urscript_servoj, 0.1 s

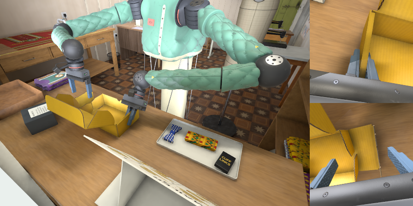R joints 76 29 -82 105 72 -88 64, 747 15 966, 13 7 -99, 19 -98 -4, 107. L joints 66 61 -91 128 25 -75 89, 689 279 885, 64 12 -76, 18 -98 0, 9. Torso joints 721. Base. Camera 1024 727 1390, -62 -52 -59, -65 76 0
servoj([1.3188, 0.5077, -1.4383, 1.8344, 1.2491, -1.5312, 1.1111]) # right
rq_move(7) # right
servoj([1.1576, 1.0626, -1.5965, 2.2264, 0.4435, -1.3131, 1.5529]) # left
rq_move(234) # left
set_torso([0.721])
set_base([0.000, 0.000, 0.0000])

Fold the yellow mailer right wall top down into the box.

servoj([1.3160, 0.4977, -1.4237, 1.7586, 1.3606, -1.5773, 1.0491]) # right
rq_move(0) # right
servoj([1.1414, 1.0603, -1.6041, 2.2219, 0.3988, -1.3060, 1.5752]) # left
rq_move(255) # left
set_torso([0.720])
set_base([0.000, 0.000, -0.0002])
